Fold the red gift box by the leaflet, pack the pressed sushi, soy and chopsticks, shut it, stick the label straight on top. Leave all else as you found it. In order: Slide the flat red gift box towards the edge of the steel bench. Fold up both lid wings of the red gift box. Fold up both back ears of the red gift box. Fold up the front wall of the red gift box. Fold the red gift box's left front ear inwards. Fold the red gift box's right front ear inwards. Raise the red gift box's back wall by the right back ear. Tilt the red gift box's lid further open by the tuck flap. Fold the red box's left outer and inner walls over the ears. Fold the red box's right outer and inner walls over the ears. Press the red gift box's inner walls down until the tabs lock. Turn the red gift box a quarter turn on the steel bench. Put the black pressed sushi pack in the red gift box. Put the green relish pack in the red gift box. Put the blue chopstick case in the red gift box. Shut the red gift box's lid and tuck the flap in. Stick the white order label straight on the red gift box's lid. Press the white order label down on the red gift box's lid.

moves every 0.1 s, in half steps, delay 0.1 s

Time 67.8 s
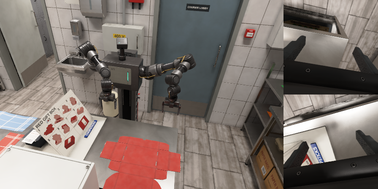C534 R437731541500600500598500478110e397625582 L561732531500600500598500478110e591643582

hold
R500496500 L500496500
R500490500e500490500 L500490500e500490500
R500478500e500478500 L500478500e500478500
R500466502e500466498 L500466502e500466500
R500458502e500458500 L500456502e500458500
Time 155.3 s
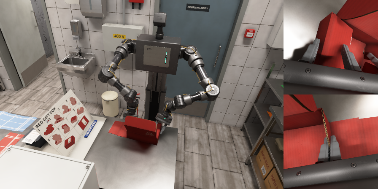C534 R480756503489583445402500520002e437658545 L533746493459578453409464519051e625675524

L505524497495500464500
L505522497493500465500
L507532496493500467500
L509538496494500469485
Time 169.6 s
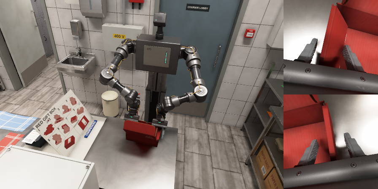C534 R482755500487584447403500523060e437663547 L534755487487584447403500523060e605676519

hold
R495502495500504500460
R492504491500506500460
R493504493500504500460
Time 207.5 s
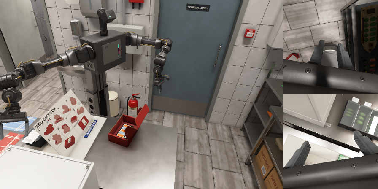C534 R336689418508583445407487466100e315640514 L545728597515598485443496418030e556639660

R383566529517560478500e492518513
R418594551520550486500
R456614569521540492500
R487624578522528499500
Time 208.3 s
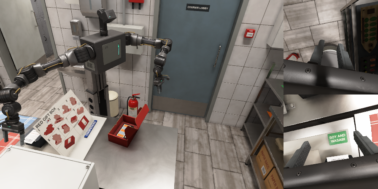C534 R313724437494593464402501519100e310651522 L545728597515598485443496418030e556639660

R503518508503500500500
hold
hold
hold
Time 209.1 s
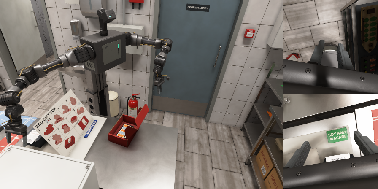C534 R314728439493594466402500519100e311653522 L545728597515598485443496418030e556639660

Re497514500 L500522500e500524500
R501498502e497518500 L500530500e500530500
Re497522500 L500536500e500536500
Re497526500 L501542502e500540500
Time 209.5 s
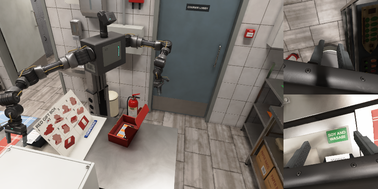C534 R313728439494594466402500519100e310655522 L544732597515598485443496418030e556643660

Re497528500 L501544502e500544500
Re498528497 L500542500e500544500
Re499528496 L500542500e500544500
Re499528496 L500542500e500544500
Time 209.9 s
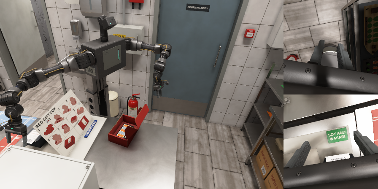C534 R314728439494594466402500519100e310661522 L545741597515598485443496418030e556651660

Re500524497 L500538500e500538500
R500500500e500522497 L500534500e500534500
Re502516496 L500526500e500526500
Re500514497 L500520503e500520500
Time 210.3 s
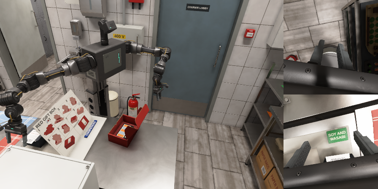C534 R314728439494594466402500519100e310665521 L545748597515598485443496418030e556659660

R500502500 L500510500
R500502500
L500500500
hold
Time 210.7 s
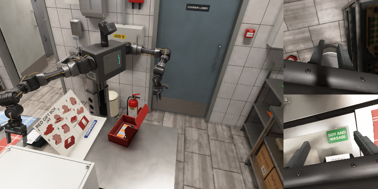C534 R314728439494594466402500519100e310667521 L545750597515598485443496418030e556661660

hold
R498506501503500500497
R487528507515500497500e514480478
R478554511528500495500e532464455 L500500500
R481574511534502493500e552458431
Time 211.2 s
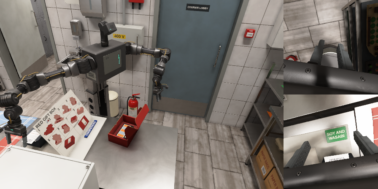C534 R312731440495596472402500519097e311666519 L545750597515598485443496418030e556661660

R490586510533502494497e567474425
R497588507
R498590504509500499500
R500578503
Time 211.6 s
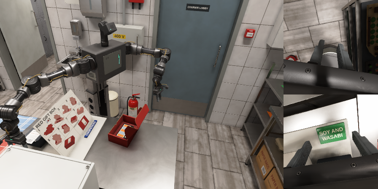C534 R310748441498599489402500520094e321661507 L545750597515598485443496418030e556661660

R498564501
R498540501
hold
hold
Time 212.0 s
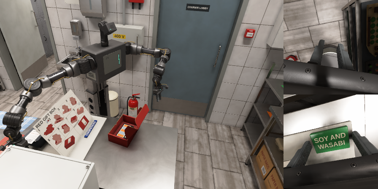C534 R310759441498599490402500520094e325664503 L544750597515598485443496418030e556661660

R501498502498500501497
hold
hold
hold
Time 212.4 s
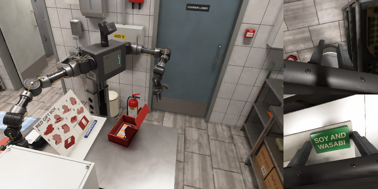C534 R310759441498599489402500520091e324664504 L545750597515598485443496418030e556661660

R500500500500500500497
hold
R500498500500500500497
hold
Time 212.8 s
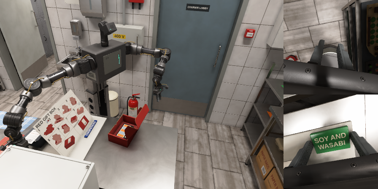C534 R310759441498599489402500520085e324664504 L545750597515598485443496418030e556661660

R500500500500500500497
hold
R500500500500500500497
hold
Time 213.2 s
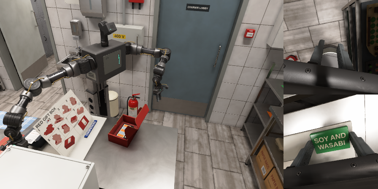C534 R310759441498599489402500520080e324664504 L545750597515598485443496418030e556661660

R501498502500500500497
hold
hold
R498492501
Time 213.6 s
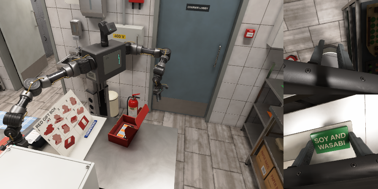C534 R310759441498599489402500520079e324664504 L545750597515598485443496418030e556661660

R500482500
R500460500
R500446500
R500458503
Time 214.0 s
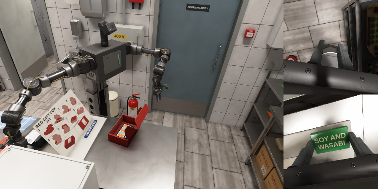C534 R310755441498599490402500520079e323663505 L545750597515598485443496418030e556661660

R500480503
hold
hold
hold
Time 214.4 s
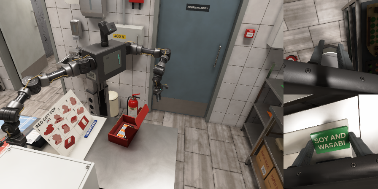C534 R310750441498599489402500520079e322661506 L545750597515598485443496418030e556661660

hold
R508486497490506485500
R517470493477512467500e447518557
R525436487461516449500
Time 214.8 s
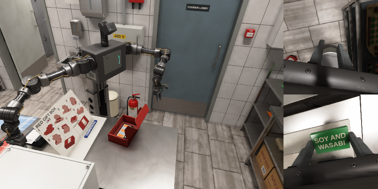C534 R311749441503599486403506522079e321661507 L545750597515598485443496418030e556661660

R530400484450516440500
R531366488447514440500
R533346494448508444500e443542609
R536340502452502453500
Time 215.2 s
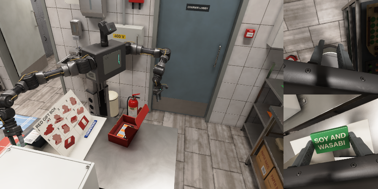C534 R317729438534583455415548523079e306667527 L544750597515598485443496418030e556661660

R540344508457496460500
R549350517461490466500
R561356523465486471500
R580364529470480475500e499528526
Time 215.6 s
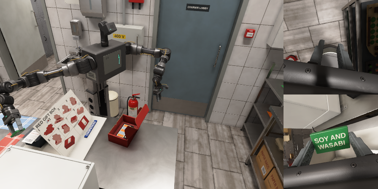C534 R325700440554556437430571504079e300673542 L545750597515598485443496418030e556661660

R598378531475476479500e506528501
R620400527481470484500
R633426521487468489500
R645454517493466493500
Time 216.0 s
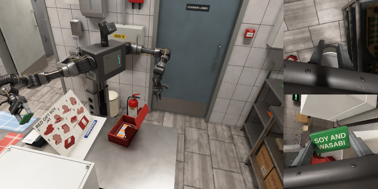C534 R341679445568540438439578484079e300678544 L544750597515598485443496418030e556661660

R651474515498466497500
R653492514503466500500
R653506514505466504500e536492423
R653518514507468507500
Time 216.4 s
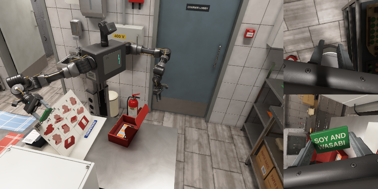C534 R372673448582538456447579469079e304678534 L544750597515598485443496418030e556661660

R651528515510468510500
R646538521509470513500
R642544527509470516500
R639548533508470519500e554460424
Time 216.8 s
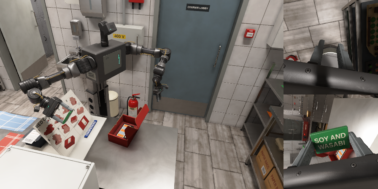C534 R401679452586546476449577463079e312674519 L545750597515598485443496418030e556661660

R637552537508470519500e562456421
R632556541508472521500
R629562546505472524500
R624566557503470528500
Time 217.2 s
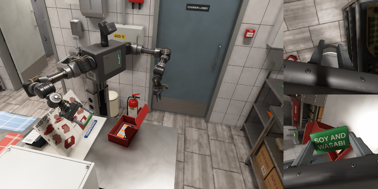C534 R427689459582558495446572456079e323666505 L545750597515598485443496418030e556661660

R620570562501470529500
R612574565499470530500
R609576567496470532500
R602580574493468535500e643454442
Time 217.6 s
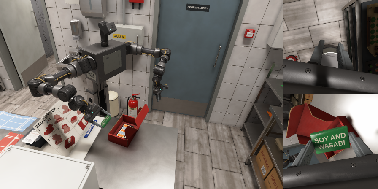C534 R450703471568572511443562445079e342655491 L545750597515598485443496418030e556661659

R595582577487468536500e656454453
R585586582482466540500e671460464
R579590584477462543500e689464478
R569594583468458548500
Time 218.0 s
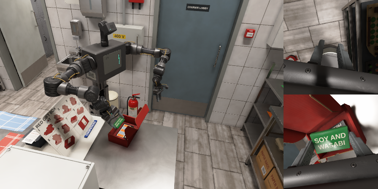C534 R468719486545588516444541428079e371646481 L544750597515598485443496418030e556661659

R559594576460456548500
R543574557460460541500
R528552536468470530500
R510524515482484516500
